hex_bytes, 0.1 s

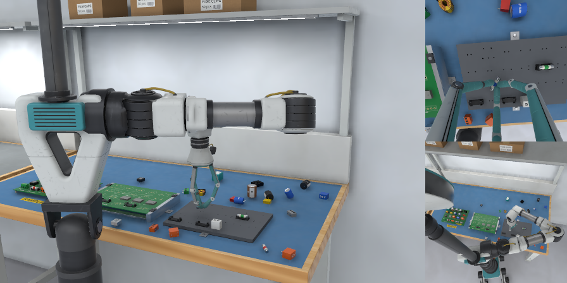R -47 549 1302, 0 100 0, 50 0 -86, 6, tips 0 -12 199, 5 6 197, -6 5 197. Base. Camera 599, -1 25 97, 100 2 0

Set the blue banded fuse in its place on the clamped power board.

72676F7D08197FD916FFF800800800800800800800800800800800800
